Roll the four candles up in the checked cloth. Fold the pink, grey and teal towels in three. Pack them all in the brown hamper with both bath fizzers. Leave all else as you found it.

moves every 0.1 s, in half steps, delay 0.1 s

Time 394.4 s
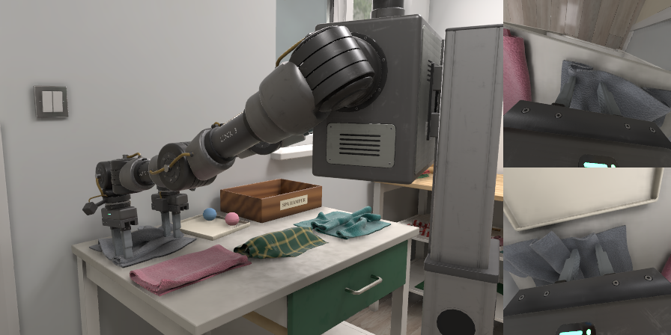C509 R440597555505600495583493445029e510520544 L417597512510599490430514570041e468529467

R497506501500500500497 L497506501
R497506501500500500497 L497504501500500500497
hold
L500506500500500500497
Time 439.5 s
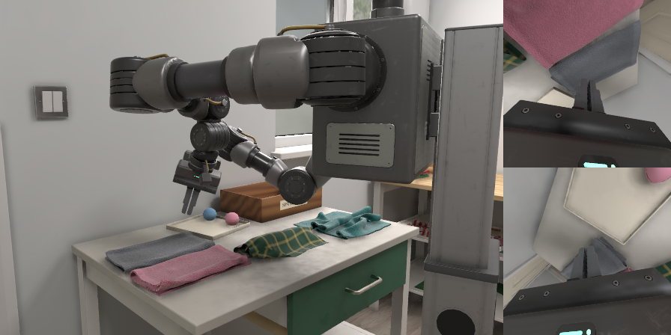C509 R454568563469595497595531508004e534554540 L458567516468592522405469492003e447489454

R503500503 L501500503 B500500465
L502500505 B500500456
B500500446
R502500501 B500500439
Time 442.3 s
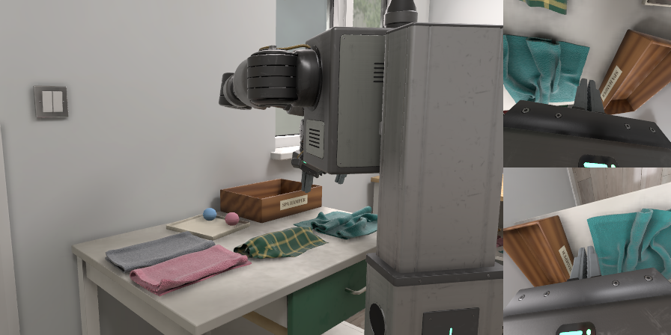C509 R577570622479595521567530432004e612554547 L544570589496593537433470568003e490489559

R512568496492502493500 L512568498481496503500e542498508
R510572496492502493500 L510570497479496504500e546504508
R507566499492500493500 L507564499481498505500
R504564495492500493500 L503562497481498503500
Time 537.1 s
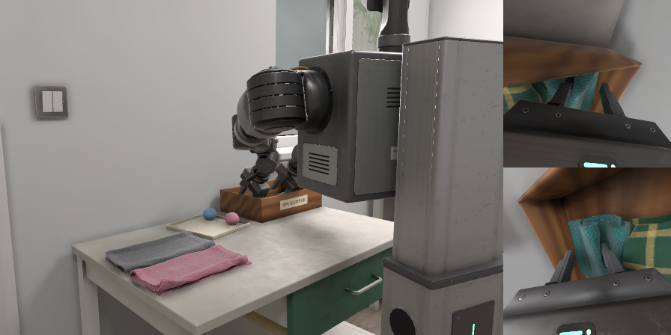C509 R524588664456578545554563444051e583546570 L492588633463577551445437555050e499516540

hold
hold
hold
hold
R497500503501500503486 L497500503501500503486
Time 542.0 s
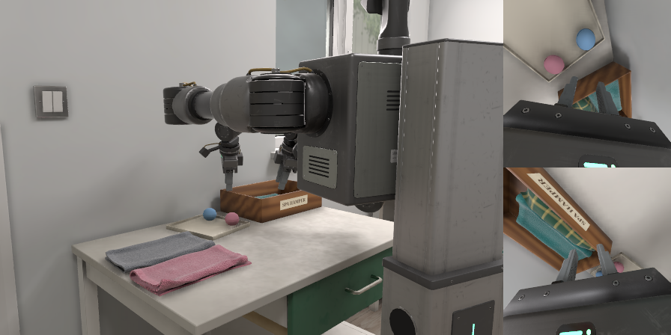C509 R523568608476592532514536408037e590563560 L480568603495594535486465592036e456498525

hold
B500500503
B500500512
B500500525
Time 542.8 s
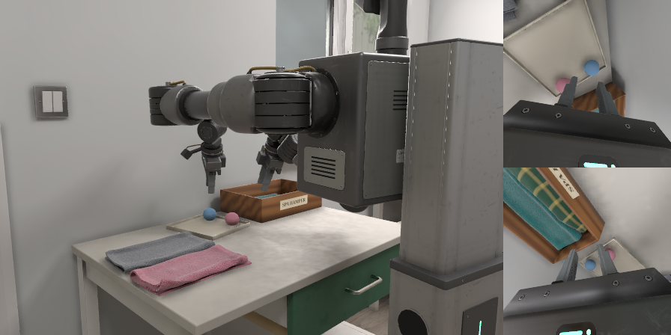C509 R505568599472592528526536410037e579563560 L462568588491594534474465590036e450498511

R499500497 B500500574
L501498498 B500500578
L499498497 B500500578
B500500576
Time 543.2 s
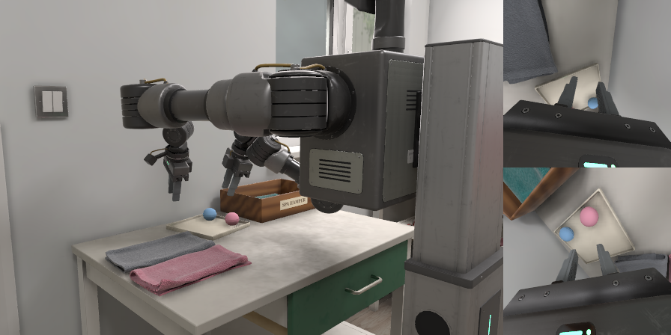C509 R476568579466592522545536418037e558563558 L437568560484594531455465582036e442498483

B500500572
B500500565
L502500501 B500500555
B500500545
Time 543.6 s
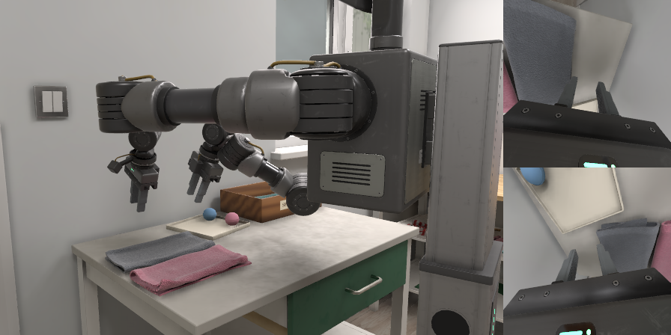C509 R454568556463592515560536429037e538563551 L420567528478594527439465571036e441498453

R503500503 L503500503 B500500534
B500500520
R503500503 L502500505
R502500505
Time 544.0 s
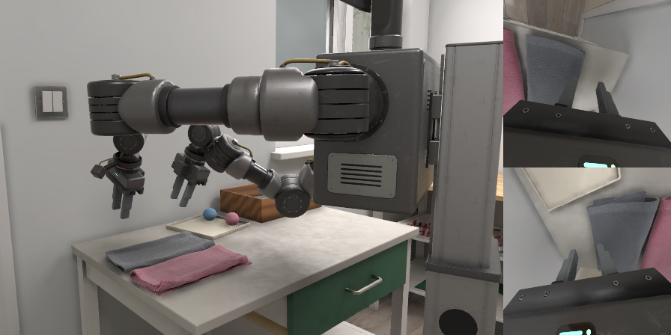C509 R447568545462592511566536434037e529563546 L415568514475594525434465566036e443498439

hold
hold
hold
hold
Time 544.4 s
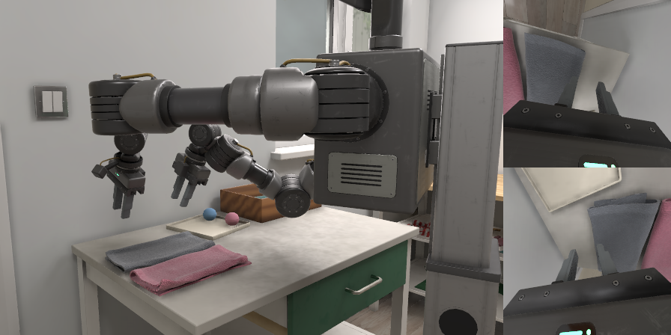C509 R447568546462592511566536434037e529563546 L415568515475594525434465566036e443498439

Re500500500 Le500512500
Le501528498
Le503540503
L500500500e505542504
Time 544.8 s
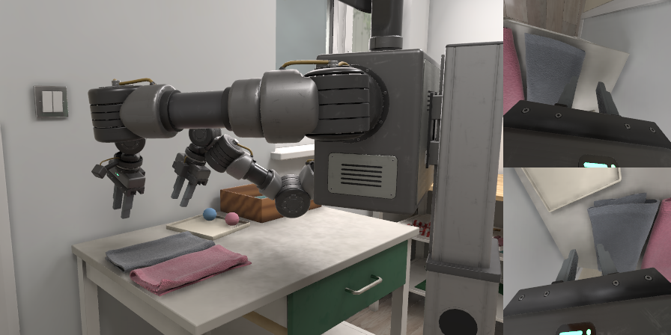C509 R447568546462592511566536434037e529563546 L415568515475594525434465566036e443501439

Le506536507
hold
hold
hold
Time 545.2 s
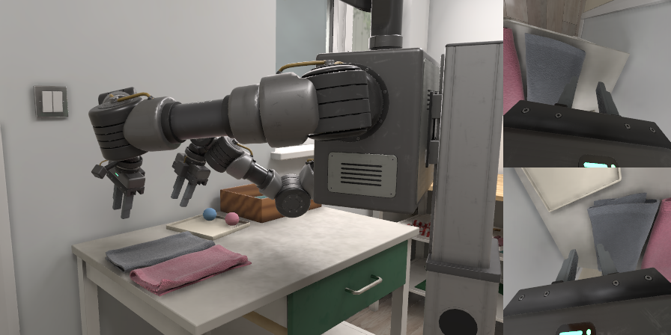C509 R447568546462592511566536434037e529563546 L415568515475594525434465566036e444508440

hold
L503498510502502501500
L507496526506506502500e505516509
L509494551512512507500e508528512
L514490572517518511500e512536518
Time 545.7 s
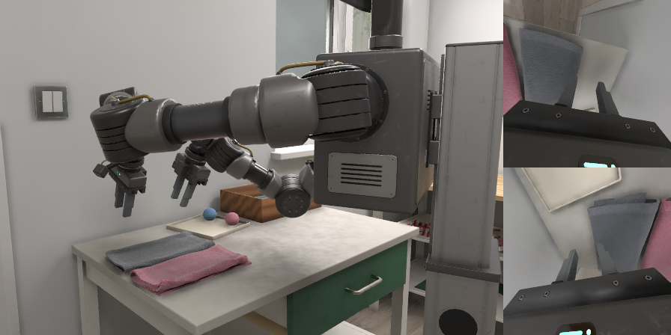C509 R447568546462592511566536434037e529563546 L416567519475593529436462567036e444509441

L516482593522520515500e517542526
L519476603526520517500e524556531
L516472606529516518500e530564534
L512468600529512520500e536572534
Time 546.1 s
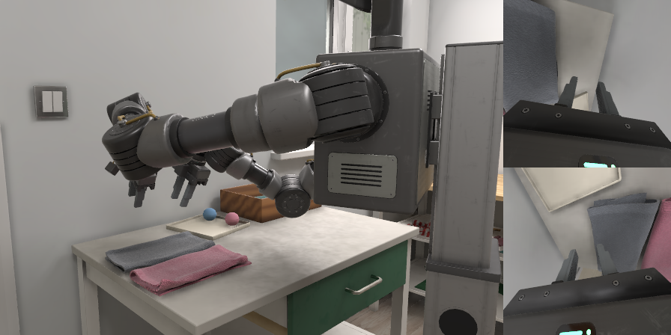C509 R447568546462592511566536434037e529563546 L419563538471584546450445568036e448517447

L502470585525504519500e544578535
L492478563519496516500e552582536
L474492533512486513500e556582531
L460510497501478509500e559580526
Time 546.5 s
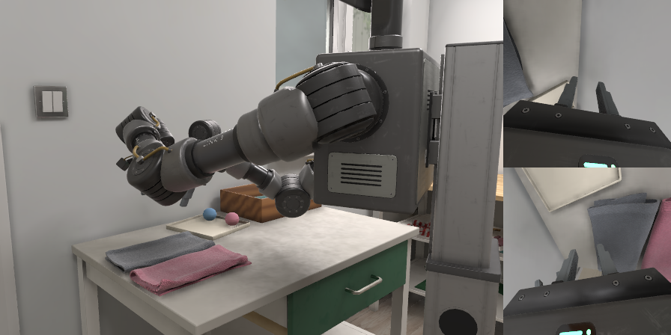C509 R447568546462592511566536434037e529563546 L419558554463572559459430559036e456532455

R500500500 L456534465489476500500e561574525
L464558440478476489500e560566522
L478576422471478482500e556556516
L489574409466484478500e545542512
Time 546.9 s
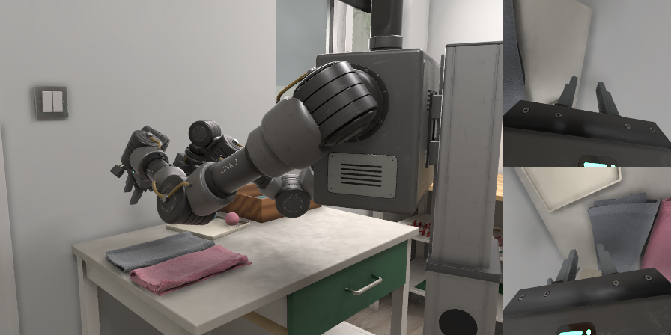C509 R447568546462592511566536434037e529563546 L411566546457578545448438558036e469546460

L494560403465488475500e531528508
L500542405466494473500e516514504
L510528418470498473500e507506503
L517522431476500473500e506504502
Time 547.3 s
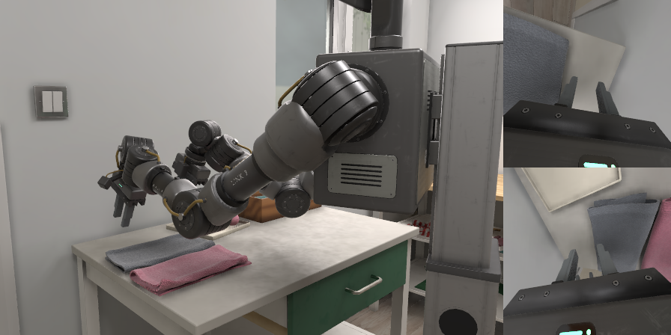C509 R447568546462592511566536434037e529563546 L410578527471593522434464566036e476553462

L522516446484502476500
L520510461489502480500
L517506474493502486500
L510502487495500491500
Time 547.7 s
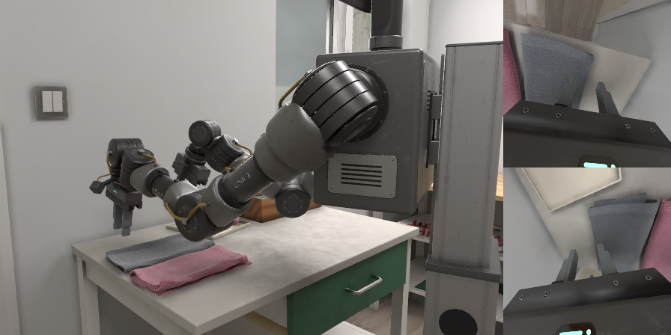C509 R447568546462592511566536434037e529563546 L414581517486598512431482570036e477554463

hold
hold
L498500499500500500500
hold
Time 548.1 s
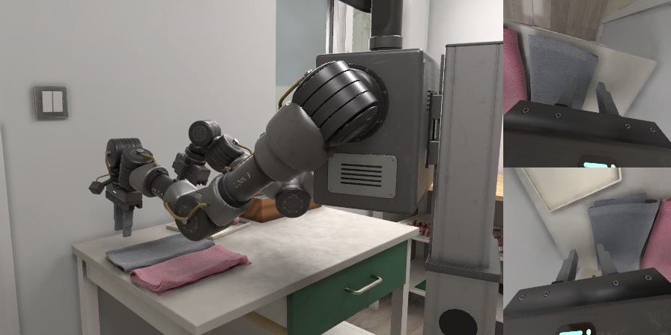C509 R447568546462592511566536434037e529563546 L415581516489599511431485570036e477553463

R500500500500500500522 L500498500500500500522
R500512500498500495500 L500500500
R501528498494502487500 L500504500499500497500
R499546497489504478500 L500512500495500496500
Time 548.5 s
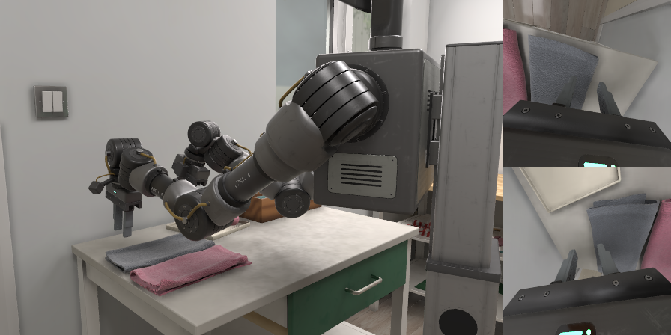C509 R447569546464593510567533434046e529563546 L415581516489599511431485570047e477553463

R499560497484504474500 L498516499494500493500
R499566497483502472500 L498522499492500493500
R499564497483502472500 L500526500489502489500
R498558499483502474500 L499530502486502486500
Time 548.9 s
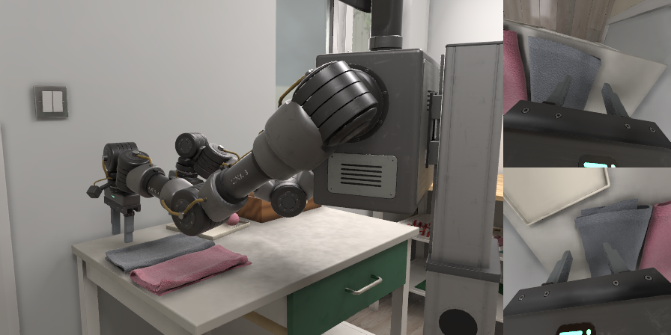C509 R447582545482598501570513430059e526562541 L415585516494600506430492571058e475551464

R500556500482502475500 L499534502484500485500
R502550501485500479500 L500536500484500485500
R501542498487500484500 L500536500487500488500
R500530500492500493500 L500528500492500493500
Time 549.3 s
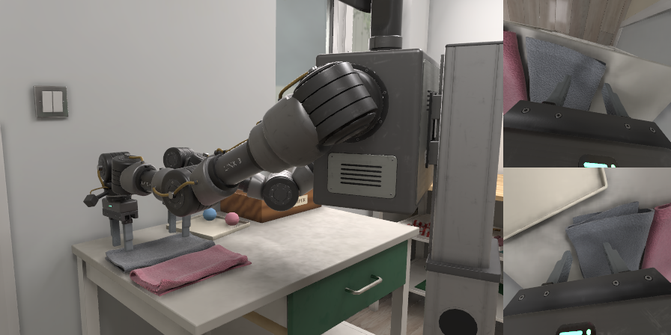C509 R447593545499599489570493429059e521557537 L415593516505600495430507572058e470542466

R501522498 L503522499
R502512501 L503514499
R502506501 L500508500
hold
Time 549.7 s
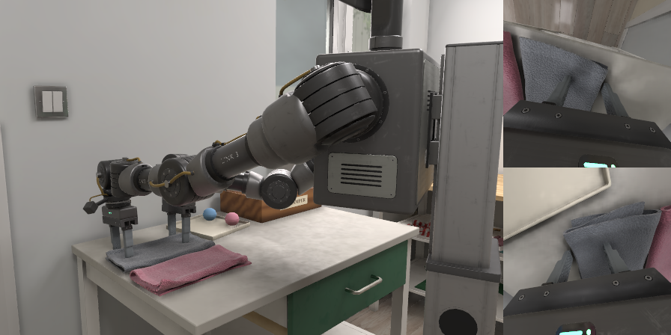C509 R447597545501599486570490429059e520556535 L415597516507599493431510571058e468537468

L500502500
hold
L500502500
hold
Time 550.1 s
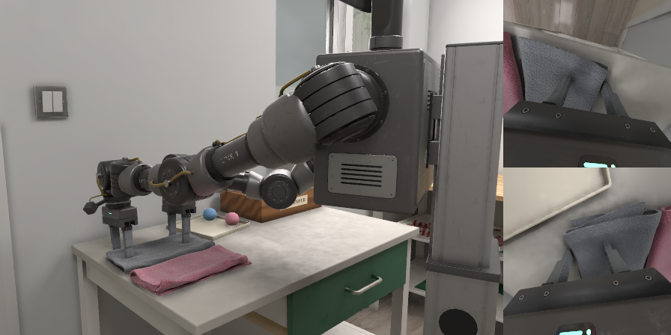C509 R447597545501599486570490429059e520556536 L415597516507599493431510571058e468536468

R500502500
R500504500 L500504500
R500506500
L500504500
L500504500
R500506500 L500506500
hold
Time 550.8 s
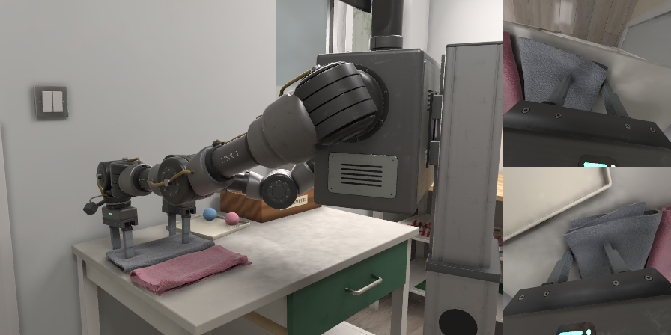C509 R447597545501599486570490429059e520556535 L415597516507599493431510571058e468536468

hold
R499506502500500500497 L500504500500500500497
hold
R500504500
R500504500502500501497 L497506501502500501497
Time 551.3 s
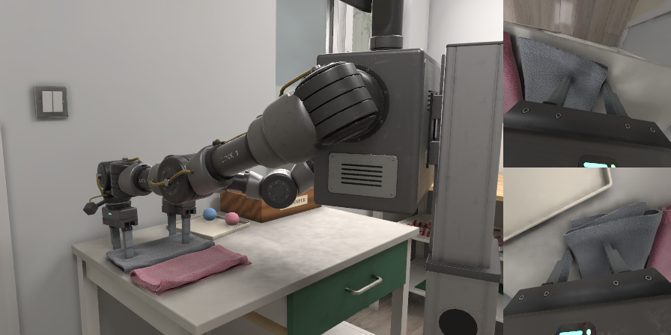C509 R447598545501599486569489429056e520555535 L415597516507599492431511571056e468536468

L497506501
R497506503502500501497 L497504501500500500497
hold
R497506503500500500497 L497506503500500500497
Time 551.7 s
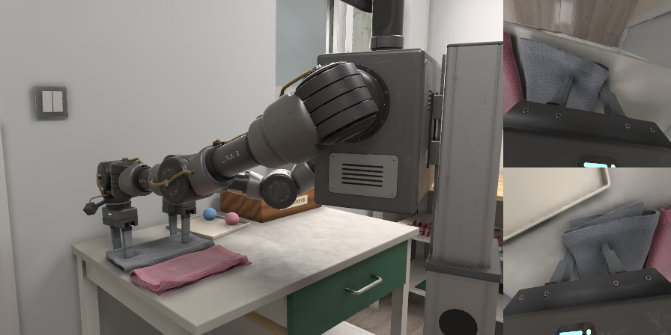C509 R447597545501599486569489429052e520556535 L415597516508599492431511571051e468536468

hold
R499506502502500501497 L499504502502500501497
L499506502
R497506501502500501497 L497506501502500501497
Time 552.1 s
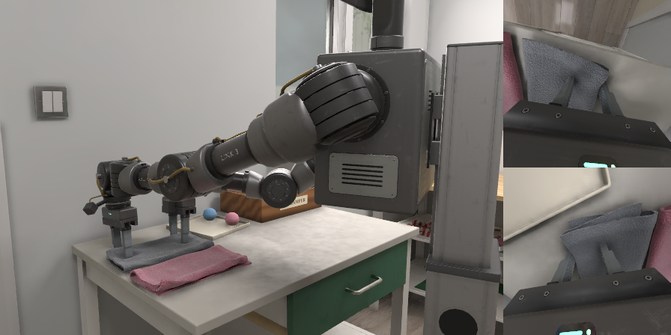C509 R447597545502599486569489429047e520555535 L415597516508599492431511571046e467535468

hold
R497506503501500503497 L497506501500500500497
hold
R499506504500500500497 L497506503502500501497
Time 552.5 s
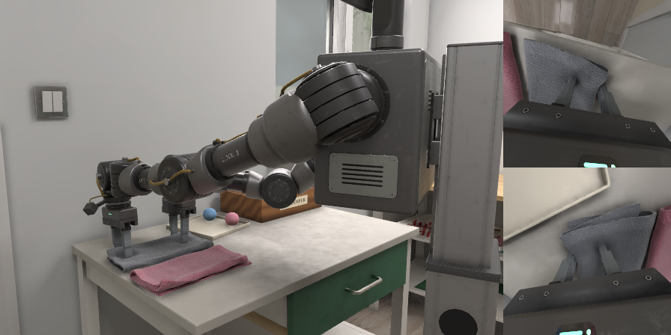C509 R447597545501599486569489429043e520555535 L415597516508599493431511571042e467535468

hold
hold
R497506501
hold
hold
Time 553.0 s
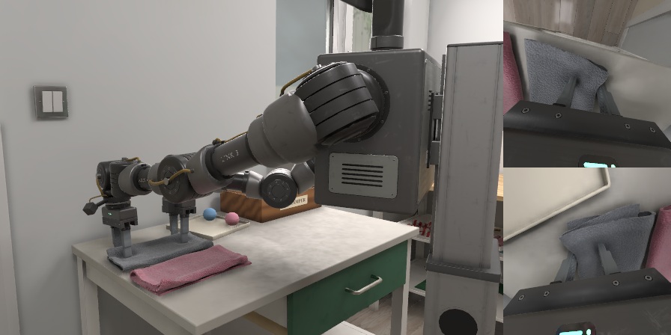C509 R447597545502599486569489429040e520555535 L415597516508599493431510571039e467535468

hold
R497506501502500501497 L500506500500498500497
R499506502500500500500 L500504500496498499500
R500506500496500499500 L503506499494500498497
R500506500495500496497 L503506499495500496497
R500506500497498497500 L503504499495500496497
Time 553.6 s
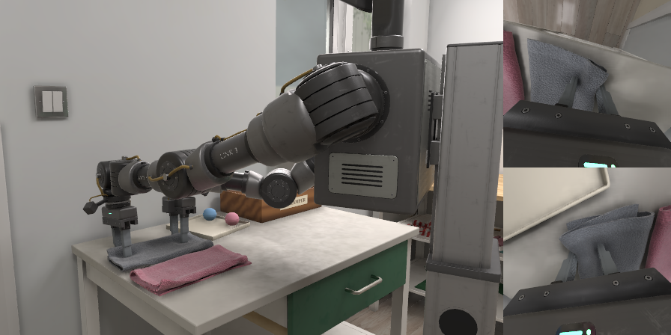C509 R447597545502599485569487429038e519555535 L415597516509599491431513571035e467533469

R499504502501498498497 L501504498496500499497
R499504502500500500500 L500504500500500500497
R497506501500500500497
L500504500500498500497
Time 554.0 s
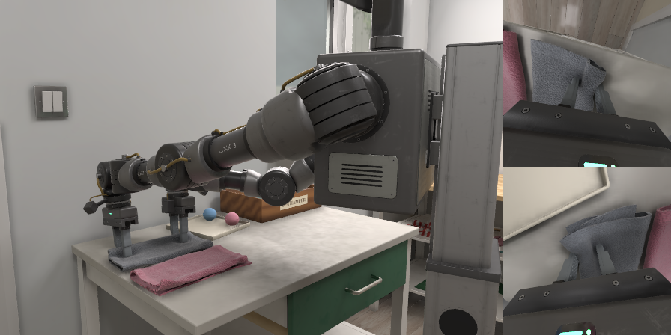C509 R448597545504598483569485430034e519554536 L416597515510599488431515570030e466530470

R498504499502500501497
L497506501500500500497
R499506502500500500497
hold
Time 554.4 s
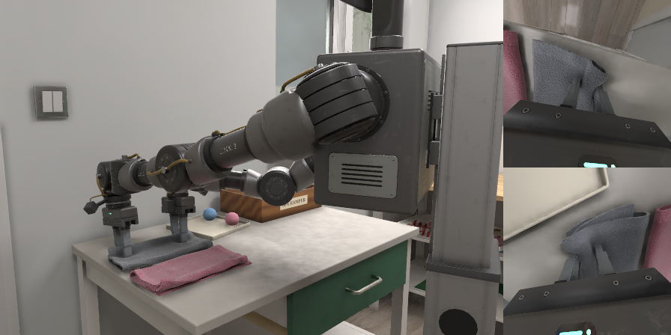C509 R447597544504599483569485429031e519554536 L416597515510599488430516570027e466530470

R497506501502500501497
hold
R499506502499500502497
hold
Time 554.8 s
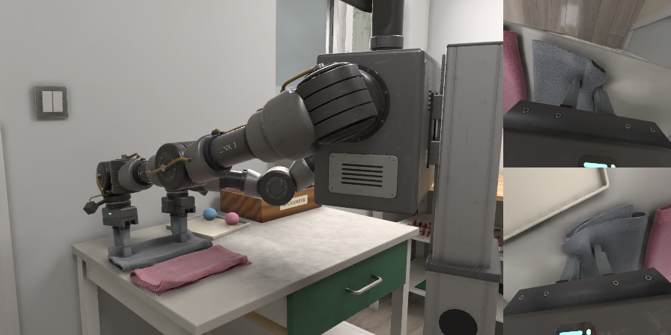C509 R447597545504599484569485429027e519554536 L416597515510599488430516570026e466529470

hold
R497506501502500501490 L499504502500500500490
R497506501502500501490 L499504502500500500490
R497508501502500501490 L497506501500500500490
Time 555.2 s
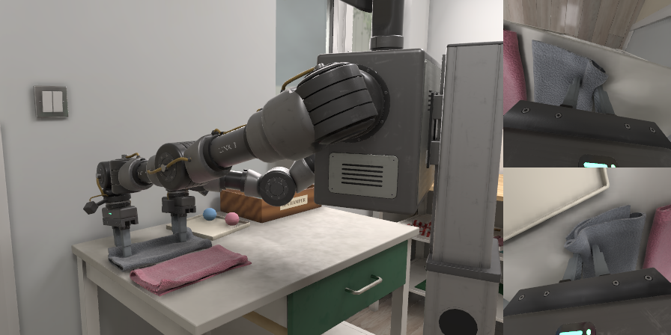C509 R447597545504598483569485430020e519554536 L416597515510599488430516570026e466529470

R500508500500500500490 L498506499500500500491
R500506500500500500490 L498506499500500500491
L498508499500500500493
R497508501500500500493 L498508499500500500493
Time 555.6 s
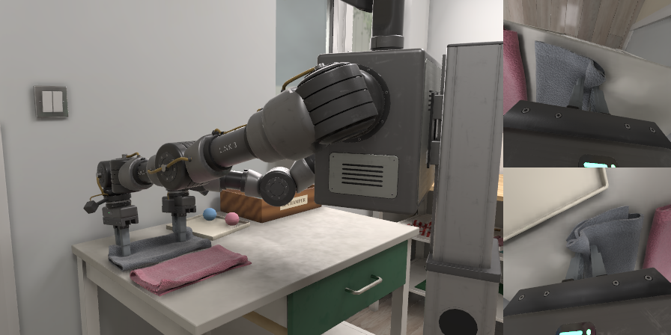C509 R448597544504598483569485429014e519554535 L416597515510599489430515570014e466529470

R497508501500500500493 L498508499500500500493
R497508501500498500493 L498508499500500500494
R497508501500498500494 L498508499500500500494
R497508501500500500494 L498508499500500500494
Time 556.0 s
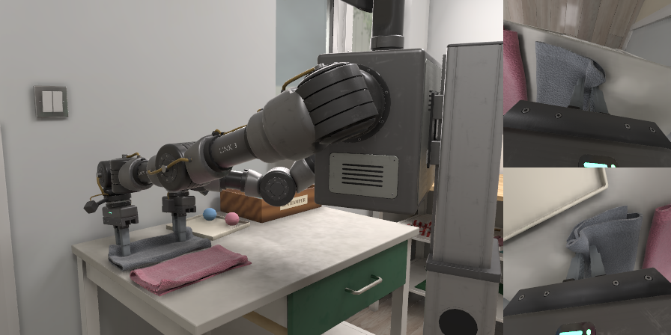C509 R448597544504598483569485430013e519554535 L416597515510599489430515570012e466530470

R497508501503500499494
hold
R497508501500500500500
hold
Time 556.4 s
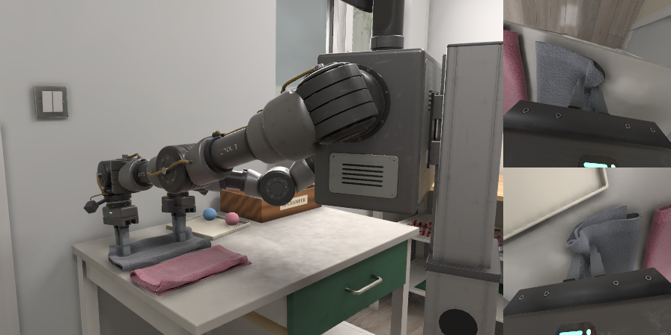C509 R448597544504599484570485430012e519554536 L416597515510599489431515570012e466531469

hold
R497504501502500501500 L497506501502500501500
R497500501505500504500 L498500499504500501500
R497492503506502507500 L498492499507500505500
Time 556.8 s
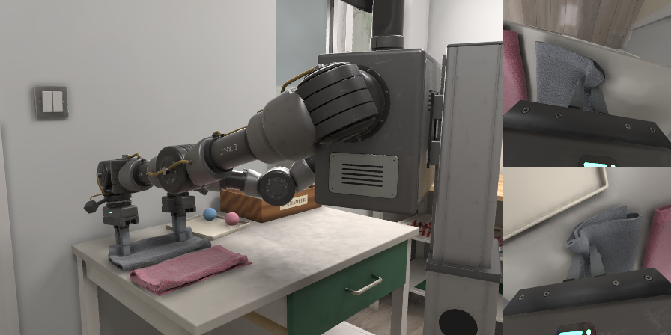C509 R448597544504599483570485430012e519554535 L416597516510599489431515570012e466531469

R499482502506502511500 L499484497510500508500
R499474502509500515500 L502476494513500510500
R503472499511500515500 L504470495513500512500
R501466498511500515500 L504468495514500514500
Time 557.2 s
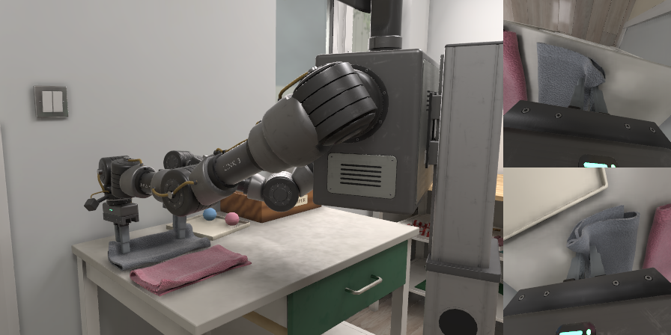C509 R447594545497599488570494429012e522558536 L416594515505600496430507571011e470543466

R501466498511500515500 L503466497514500514500
R500470500509500515500 L503472497513500512500
R501478498508500512500 L501478496510500508500
R500488500 L501488496
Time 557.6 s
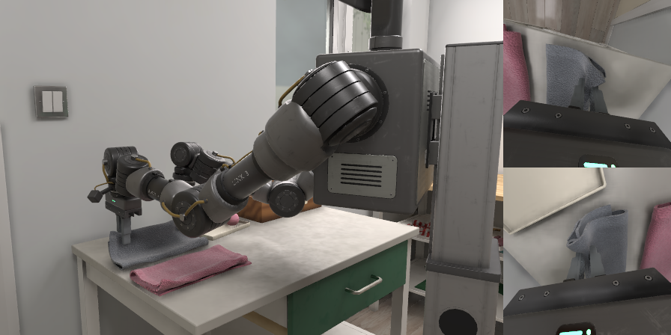C509 R447587544486599496570507429012e525562537 L417587515496600505430493571011e476552463

R500496500503500503500 L500494500501500503500
hold
hold
hold
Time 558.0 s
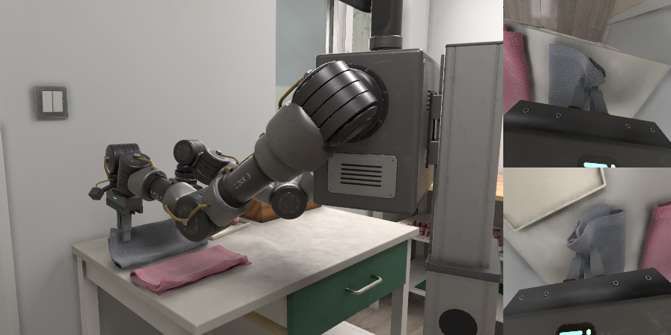C509 R447586544483598498569511429012e526563538 L417585514493600507430490571011e477553463

hold
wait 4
Le499506491
hold
L501502498
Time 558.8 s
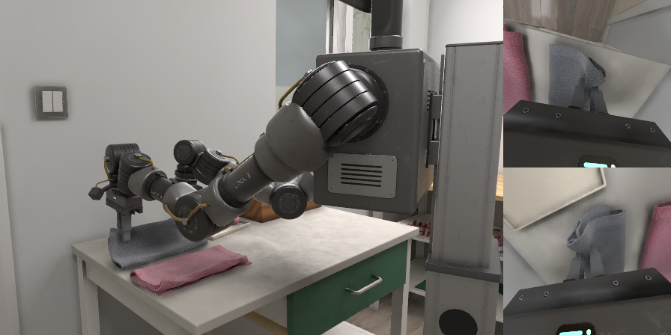C509 R447585544483599498569511429012e526563538 L417585514494600507430490571011e477554462

hold
R502490501502500505500 L501492498505500504500e499504493
R502476501506500511500 L501478498509500510500e502512486
R502458501512498518500 L503460499515500517500e507522481
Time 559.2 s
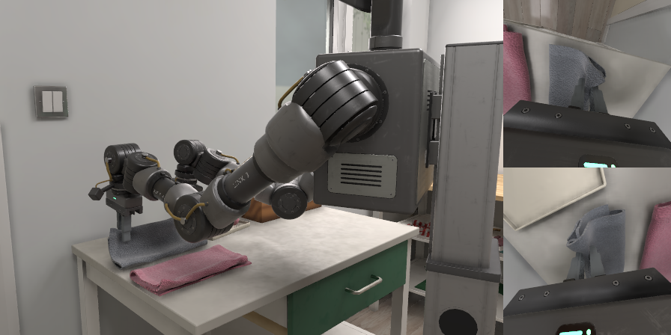C509 R447585544482598498569512429012e527563538 L417585514493599508430489571011e477554461

R503444499516498524500 L503444499520498521500e512528481
R502434501517498526500 L500432500523500522500
R499430502518498525500 L497430501523500522500
R498428506521498523500 L496430505523500522500
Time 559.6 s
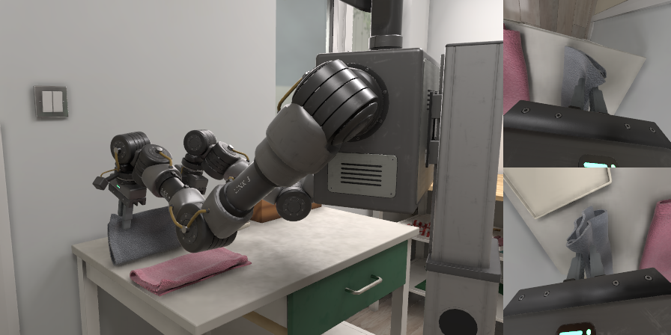C509 R448574544467594508567529432012e530565543 L417574514479596521433471568011e479559457

R498426510521500523500 L497428507524500521500
R499424513521500523500 L499424513524502521500
R501422513520500521500e491470555 L501422513523502518500
R501430513519500516500e490468552 L501430513519502516500
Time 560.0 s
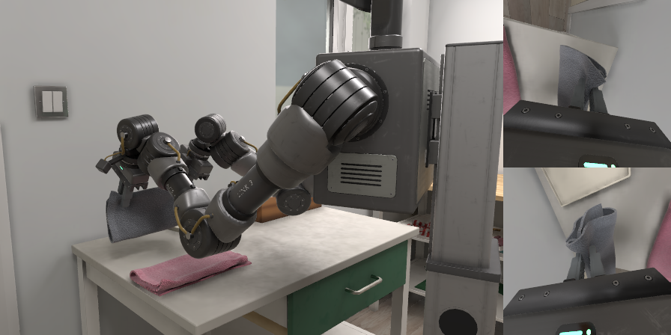C509 R447559546452585521561550438011e530562552 L417559516466587537439450562011e481561457

R502446512514500512500e491472539 L500446511516502513500
R501468507510500508500 L500468506
hold
L500496500502500501500
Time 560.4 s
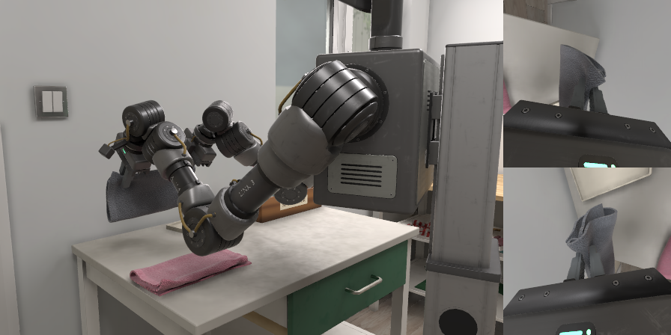C509 R448548548444578529555561444011e528556560 L417548518460579546445439556010e481560460

hold
hold
L500500500
B500500499
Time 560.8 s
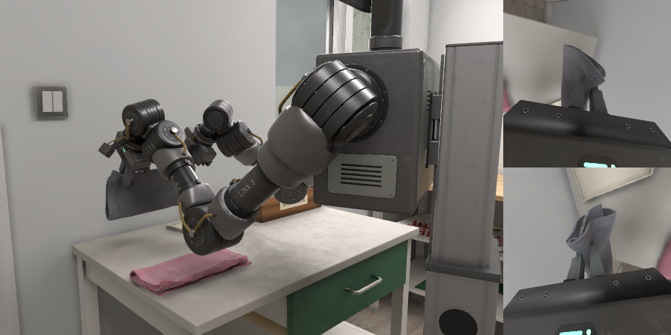C509 R448548548444577530555562444011e528556560 L417548518459578547445438556010e482560460

B500500492
B500500479
R501500503 L501500503 B500500464
R504500506 B500500452
